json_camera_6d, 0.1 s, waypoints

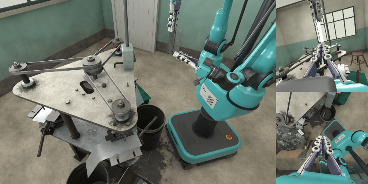R 149 -282 675, 0 73 68, 71 -48 52, 1. L 188 -178 732, -84 -51 19, 50 -59 64, 1. Camera 1458, 0 -73 -68
{"right": {"position": [0.149, -0.282, 0.675], "rotation": [-0.705, -0.481, 0.521, 0.709, -0.481, 0.515], "gripper": 0.001}, "left": {"position": [0.188, -0.178, 0.732], "rotation": [0.216, -0.627, -0.749, 0.500, -0.588, 0.636], "gripper": 0.001}}

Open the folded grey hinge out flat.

{"right": {"position": [0.148, -0.282, 0.675], "rotation": [-0.648, -0.517, 0.560, 0.762, -0.443, 0.473], "gripper": 0.000}, "left": {"position": [0.188, -0.177, 0.731], "rotation": [0.225, -0.624, -0.748, 0.496, -0.588, 0.639], "gripper": 0.046}}
